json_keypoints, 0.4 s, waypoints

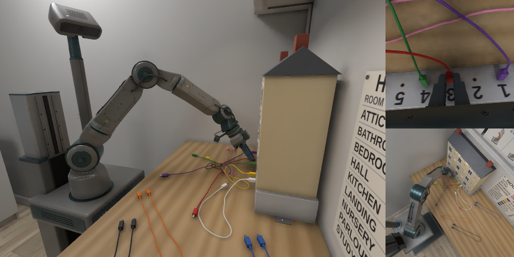R 667 291 922, 58 0 -81, 0 100 0, 11. Base. Camera 680 -521 1268, -31 91 -26, 95 32 -2
{"arm": {"points": [596.7, 290.4, 1020.0, 666.6, 275.1, 922.4, 666.5, 305.9, 922.4]}, "base": [0.0, 0.0, 0.000]}

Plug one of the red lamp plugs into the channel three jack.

{"arm": {"points": [610.0, 290.2, 1018.3, 680.8, 280.6, 921.3, 680.7, 300.6, 921.4]}, "base": [-0.1, 0.0, 0.000]}
